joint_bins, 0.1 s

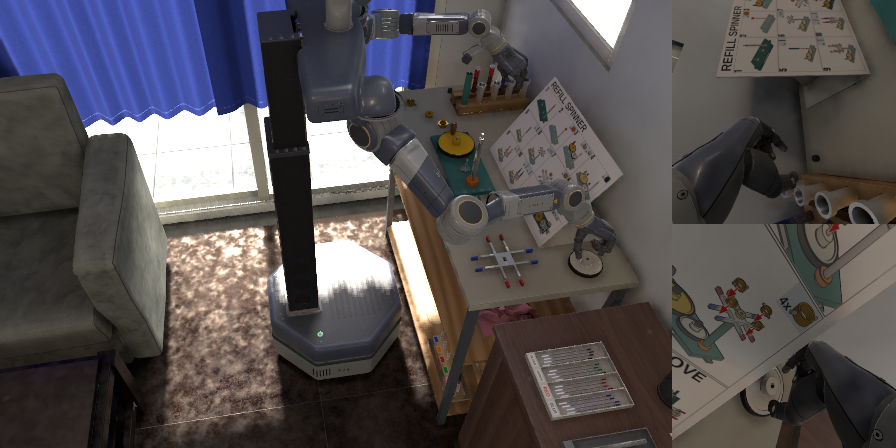R joints 51 68 -88 61 45 -48 17, 645 -404 852, 0 -26 -97, 100 0 0, 29, tips 15 16 124, 15 77 125, 6 44 75, -10 41 66, -22 39 59. L joints 49 67 -76 76 69 -53 -47, 645 241 948, 40 24 -89, -51 86 0, 20, tips 15 -23 124, 15 -72 125, 6 -44 74, -10 -40 66, -21 -39 60. Torso joints 590. Base. Camera -152 -1248 2069, 9 65 -75, 99 -15 -2

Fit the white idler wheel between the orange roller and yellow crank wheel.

128 127 128 126 127 129 128 73 128 130 128 128 126 128 128 128 128 128 128 128 128 128 128 128 128 128 128 128 128 128 53 128 128 128 128 128 128 128 128 128 128 128 128 128 128 128 128 128 128 128
